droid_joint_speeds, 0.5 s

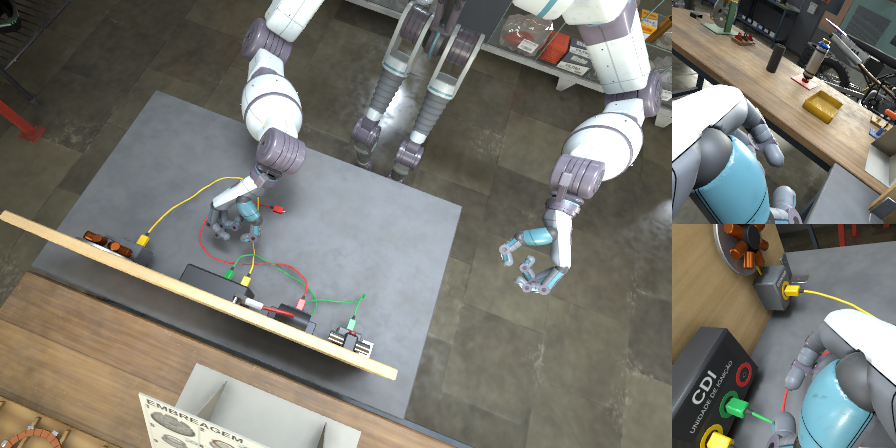R joints 47 26 -35 106 -1 -86 129, 797 -160 93, 63 38 -68, 29 -92 -25, 14, tips 24 34 133, 26 82 136, 9 54 93. L joints -7 46 19 134 18 -50 103, 574 425 189, 68 -47 -57, -57 -82 0, 12, tips 24 -36 134, 26 -81 135, 8 -54 93. Torso joints 499. Camera 933 110 935, -33 -9 -94, -48 87 8

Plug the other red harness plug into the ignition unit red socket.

[-0.19, 0.62, -0.05, 0.20, 0.61, 1.10, -0.57, 0.88, 0.000, 0.000, 0.000, 0.000, 0.000, 0.000, 0.000, 0.000, 0.000, 0.00, 0.00, 0.00, 0.00, 0.00, 0.00, 0.00, 0.90, 0.000, 0.000, 0.000, 0.000, 0.000, 0.000, 0.000, 0.000, 0.000, -0.001]
